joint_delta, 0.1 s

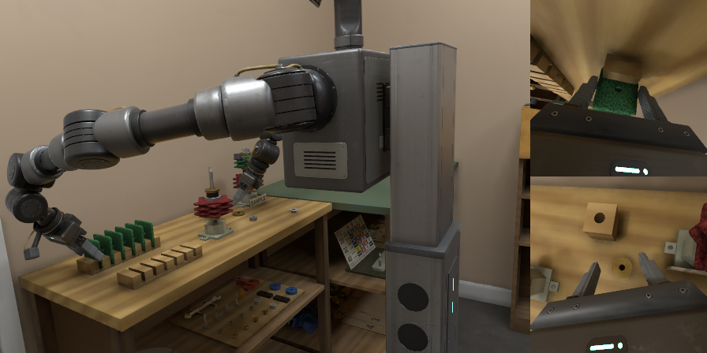R joints 90 44 -115 110 -38 -32 -55, 587 -242 58, 54 19 -82, 32 -95 0, 68. L joints 83 31 -110 38 -61 52 14, 641 327 50, -2 -62 -79, 100 -3 0, 71. Torso joints 723. Base. Camera -313 910 418, 55 -82 -19, -84 -55 -6

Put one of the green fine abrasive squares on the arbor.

R500501500501500500500500 L526519521538471479505499 B500500500
